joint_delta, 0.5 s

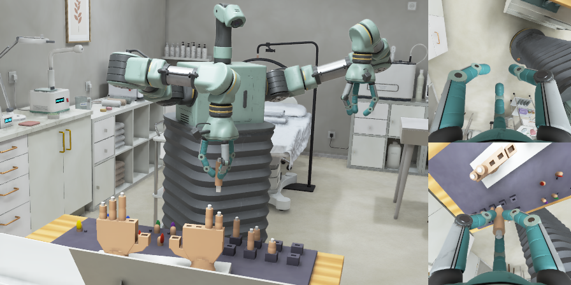R joints 110 44 -107 92 -108 105 22, 528 -271 267, 0 1 -100, -99 16 0, 12, tips 0 -15 146, 12 7 146, -12 7 146. L joints 119 53 -91 109 -115 133 -80, 418 280 388, 0 0 -100, 0 -100 0, 39, tips 0 27 147, 24 -14 147, -24 -14 147. Torso joints 478. Base. Camera 1745 -935 653, -86 46 -22, 46 89 4

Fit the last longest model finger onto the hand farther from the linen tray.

R467498464318508481296488t500517491i478489485m523487484 L500500500500500500500501t500500500i500500500m500500500 B500500500
